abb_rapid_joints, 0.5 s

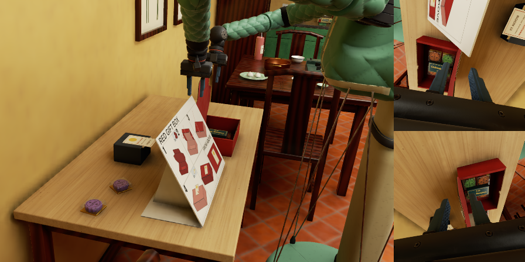R joints 57 63 -76 119 82 -65 -37, 623 -237 230, 0 38 -93, -100 0 0, 36. L joints 102 38 -126 121 85 -55 -10, 624 108 267, 0 -10 -99, 100 0 0, 36. Torso joints 879. Base. Camera 341 1454 696, 18 -90 -39, -97 -22 6
T_ROB_R: MoveAbsJ [56.5,62.5,-76.2,119.4,82.0,-65.1,-37.4], vmax, fine, tool0;
T_ROB_R: g_MoveTo 36.0;
T_ROB_L: MoveAbsJ [102.4,38.4,-125.6,120.7,84.9,-55.3,-9.5], vmax, fine, tool0;
T_ROB_L: g_MoveTo 36.2;
Set_torso [878.8];
Set_base [0.0,0.0,0.0];

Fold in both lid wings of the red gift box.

T_ROB_R: MoveAbsJ [54.5,60.4,-77.3,117.7,79.4,-63.3,-36.9], vmax, fine, tool0;
T_ROB_R: g_MoveTo 30.0;
T_ROB_L: MoveAbsJ [99.2,37.3,-126.3,119.0,81.4,-53.4,-8.3], vmax, fine, tool0;
T_ROB_L: g_MoveTo 30.2;
Set_torso [875.6];
Set_base [0.0,-0.1,0.0];
